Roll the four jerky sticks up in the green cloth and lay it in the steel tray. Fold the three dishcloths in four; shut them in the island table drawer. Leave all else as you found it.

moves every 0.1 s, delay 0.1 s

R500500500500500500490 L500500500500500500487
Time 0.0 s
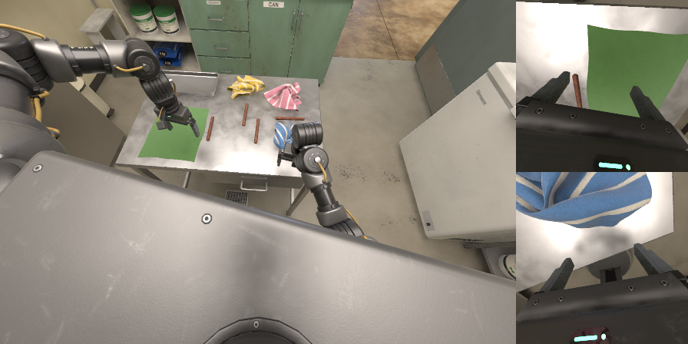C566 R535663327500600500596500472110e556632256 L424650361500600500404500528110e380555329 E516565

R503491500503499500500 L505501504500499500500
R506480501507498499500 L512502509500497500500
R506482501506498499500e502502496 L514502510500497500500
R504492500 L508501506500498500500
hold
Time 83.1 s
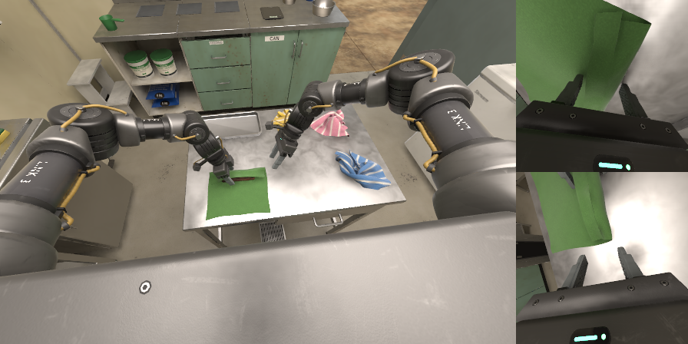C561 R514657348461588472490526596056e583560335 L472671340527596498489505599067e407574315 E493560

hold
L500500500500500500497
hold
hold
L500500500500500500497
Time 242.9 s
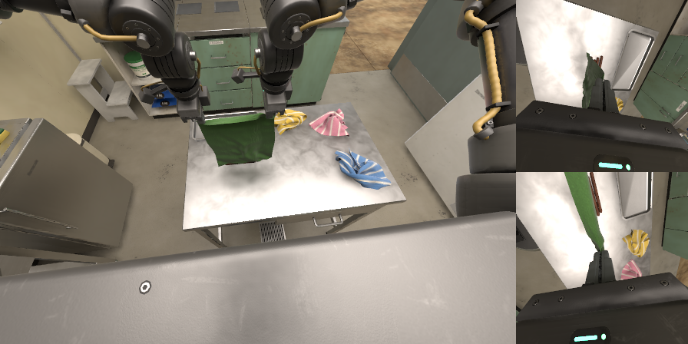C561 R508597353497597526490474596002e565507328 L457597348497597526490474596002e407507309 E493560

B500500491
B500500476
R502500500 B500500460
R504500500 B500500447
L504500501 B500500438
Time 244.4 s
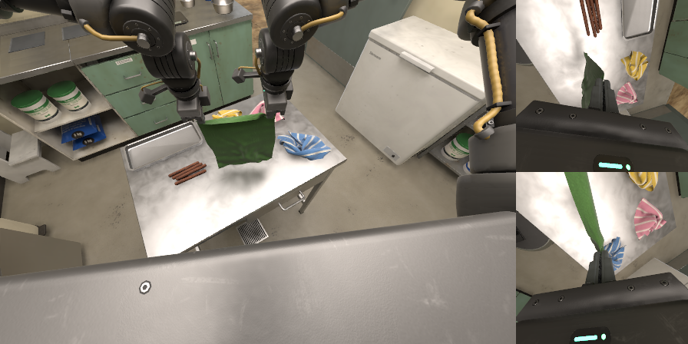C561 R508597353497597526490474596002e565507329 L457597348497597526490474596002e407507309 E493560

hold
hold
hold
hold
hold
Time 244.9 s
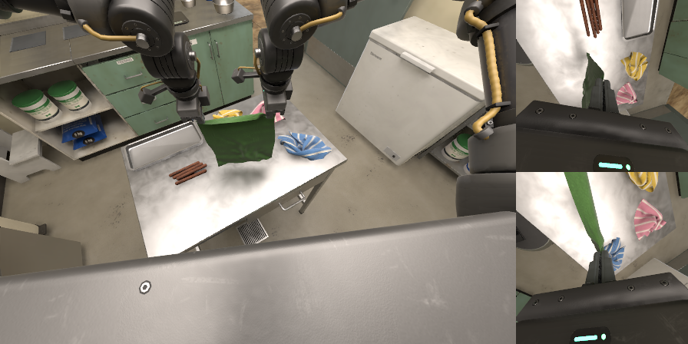C561 R508598353497597526490474596002e565507328 L457597348497597526490474596002e407507309 E493560

R497497514502500500500 L497498514502500500500
R495495528503500500500 L495495528503500500500
R495495536504500501500 L494495535504500501500
R495496535504499501500 L494497534504500501500
R495497533505499501500 L494497532505499501500
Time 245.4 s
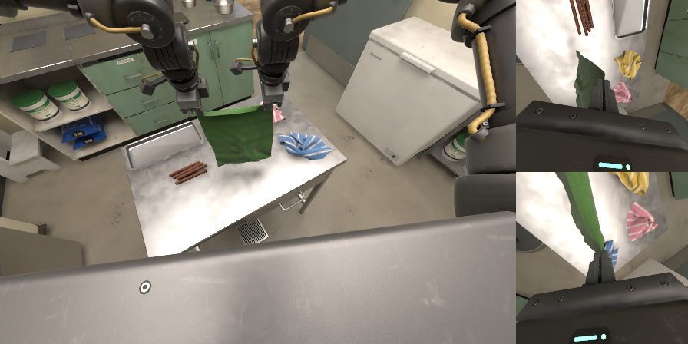C561 R506596364496595529490470595002e564508329 L455596358496596529490470595002e408508310 E493560

R495497530505500500500 L495497530505499500500
R495498528505500500500e491502501 L495498528505500500500e506502503
R496498527505500501500e492502501 L496499527505500500500
R497500527504500501500 L496500527504500501500
R497501527503500500500 L497501527503500501500
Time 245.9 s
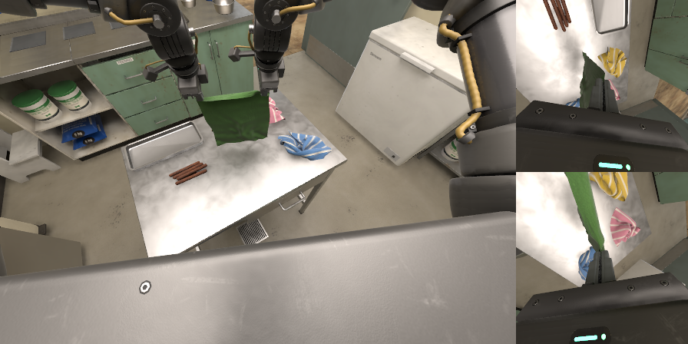C561 R504595379496593537489463592002e559511330 L453595373496593537489463592002e412511312 E493560

R497503528502500500500 L497503527
R496504527502500500500 L497504526502500500500
R496506524502500501500 L497506524502500500500
R497506520503500501500 L497506521503500500500
R499507515 L498507515
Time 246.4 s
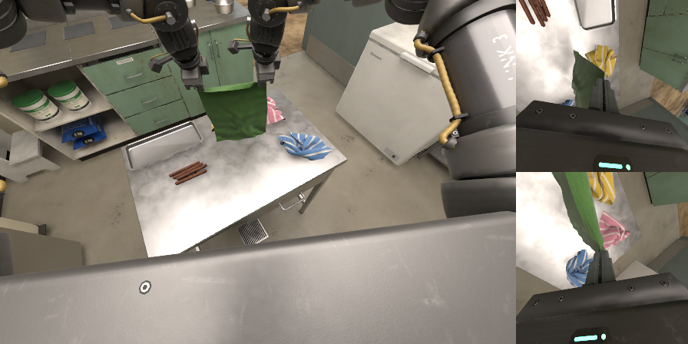C561 R502597392495592540489460591002e554516332 L452597386495592539489460591002e417516315 E493560

R500508510502500500500 L499507510502500500500
R500508504 L499508504
R500510498 L500511498
R500512494500500500500 L500513494
R501514492 L501514492499500500500
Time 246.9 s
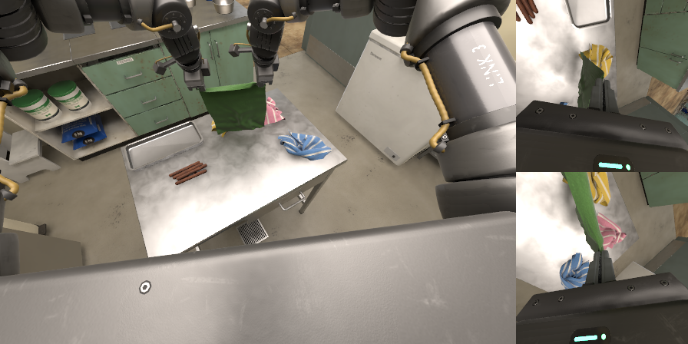C561 R502602395495591542489458590002e553520333 L451602389495591541489458590002e416520317 E493560

R501516491499500500500 L501515491
R501517490 L502517490
R501518488498500500500e501504501 L502518488498500500500
R502518486497500500500e501505501 L502518486497500500500e499506502
R502519484496500499500 L502519483497500500500e498506501
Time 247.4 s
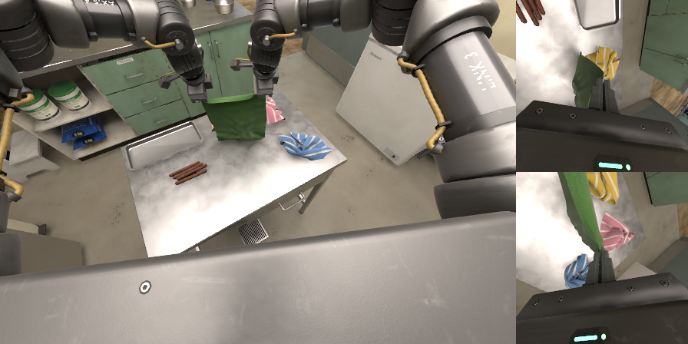C561 R503610390495592540489460591002e554523334 L452610384495592539489461591002e415523317 E493560

R503521481496500499500 L502521481496500499500e496507501
R503521479497500500500 L502522479496500499500
R503522477496500500500 L502523477496500500500
R503523476496500500500 L503523475496500500500
R504524474496500499500 L503523474496500500500
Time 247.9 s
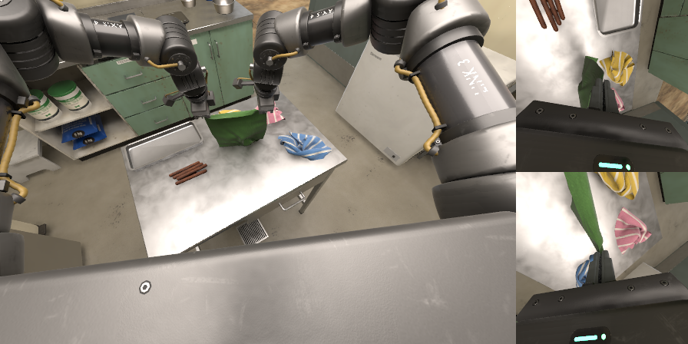C561 R504621380496594534489466593002e557528335 L453621374496594533489466594002e413528318 E493560

R504524473497500499500 L503523474497500499500
R503523474497500499500 L503524474497500499500
R503523474496500500500 L503524474496500500500
R503523474496500500500 L503523474496500500500
R504524475496500500500e500512502 L503523475496500500500e500512501
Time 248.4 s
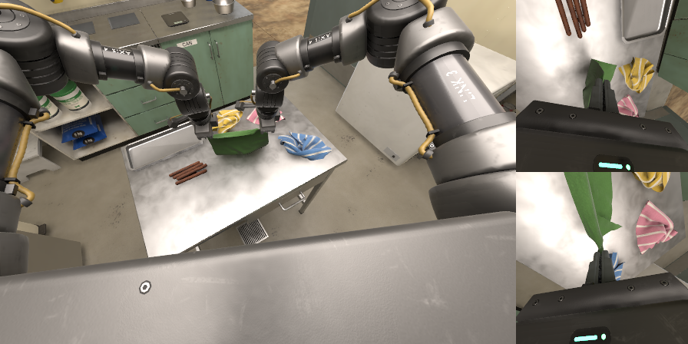C561 R506633367496596528489472595002e559535337 L454633361496596527489472595002e411535319 E493560

R504523476496500499500 L503523476496500499500e499512501
R503522476496500499500 L503523476496500499500
R502522476496500499500 L502522476496500500500
R503523476495500500500 L503522476496500500500
R503524476495500500500 L503523476495500499500
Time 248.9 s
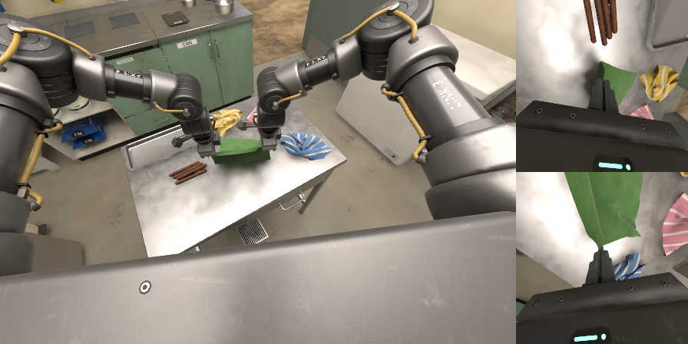C561 R507645355498598521488479597002e558542337 L456645349497598521489479597002e410542319 E493560

R504523477495500499500 L503524476495500499500
R503523477496500499500 L503523477495500500500
R503523477496500499500 L502522477495500500500
R502522477495500500500 L502522477496500499500e503515500
R503520478495500500500 L503521478496500499500e502513500
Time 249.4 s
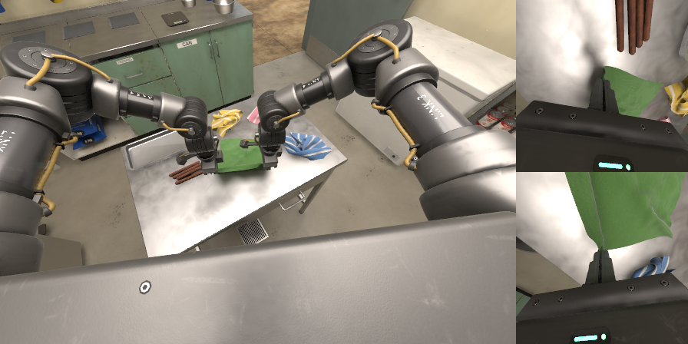C561 R508657343499599513488487598002e558552337 L457656337498599513488487598002e411551320 E493560

R503519480495500500500 L503519479495500499500e501515499
R503517482496500499500 L503517482495500500500
R502515483496500499500 L502515484496500500500
R501513485496500499500 L502513486497500500500
R501512487497500500500 L501511487497500499500
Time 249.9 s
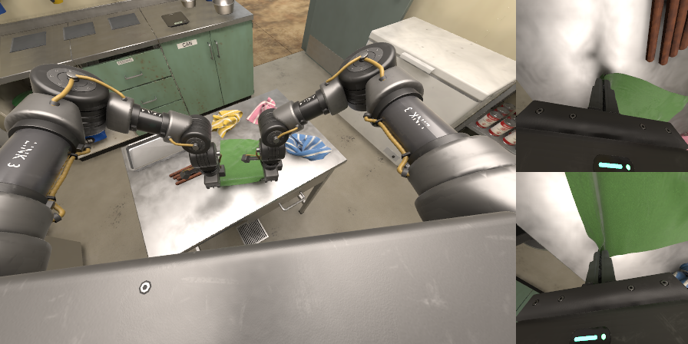C561 R510666333499600506488494599002e557560337 L458666327499600505488495599002e412559319 E493560

R501510489497500500500 L501510488497500499500
R502510489 L501510489497500500500
R501508491498500500500e497506499 L502508491498500500500
R501507492498500500500e498502500 L501507492498500500500
R501504495498500500500e498501500
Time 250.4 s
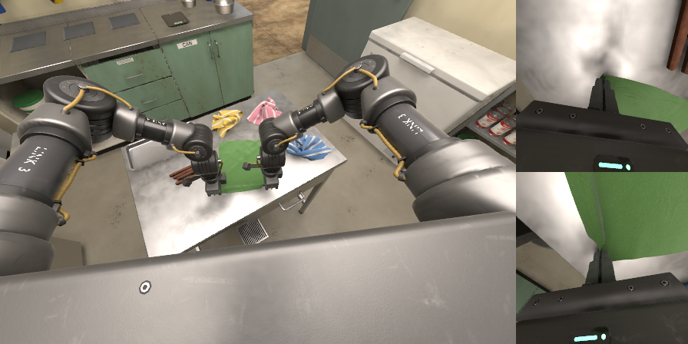C561 R510671328500600501488499599002e557563336 L459671322499600501488499599002e412563319 E493560

Re500501500 L500501498
hold
hold
R500500499500500499500 L500501500500501499500
R499501499500500499508 L500502499500501499508
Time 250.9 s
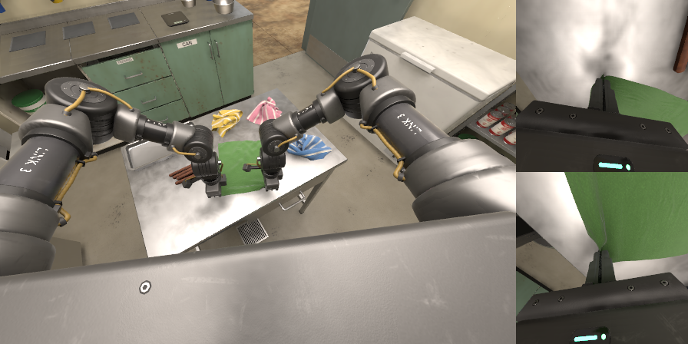C561 R510671327500600500488500599002e556563336 L459671321500600500488500599002e411563318 E493560

R499501498 L499502498
R500500497500500500517 L500501497500500500517
R501500495 L500500496
R501500495500500500509 L501500495500500500510
R501500495 L501500495
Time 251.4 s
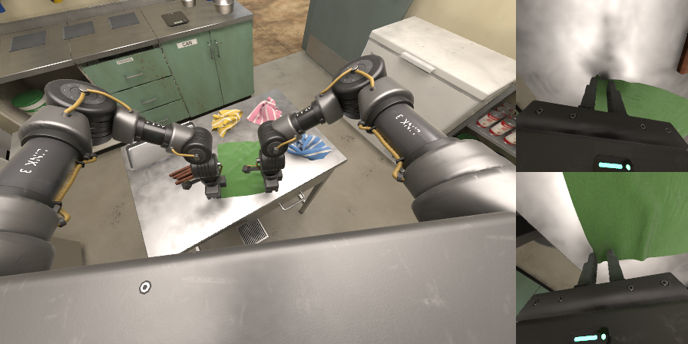C561 R510672326500600500488500599028e556563336 L459672320500600500489500599028e411564318 E493560

R500498496 L500498496
R501491498 L500490498
R501482500 L500481500e498484502
R501475500 L499475500e498479502
R501472500500500500503 L498474499500499500503e496476502
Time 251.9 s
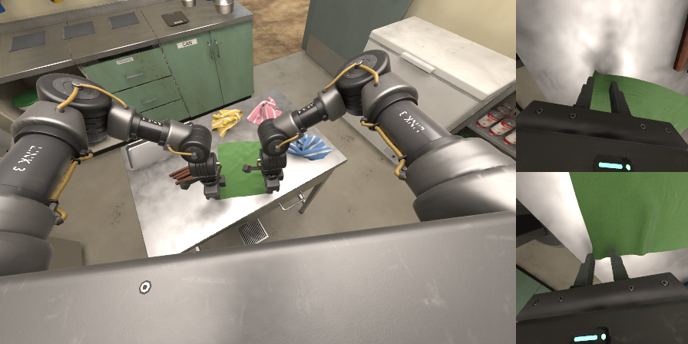C561 R510666325500600500488500599028e557559337 L459666319500600500489500599028e410559319 E493560

R501476502501500502500 L496479500500497500500e496481501
R501482505501500503504 L494485503499494500505e493489499
R501486510502500504500 L492489506499493500500
R502488515502500504500 L489490509500492500500
R504488520502500505500 L485491511500492500500
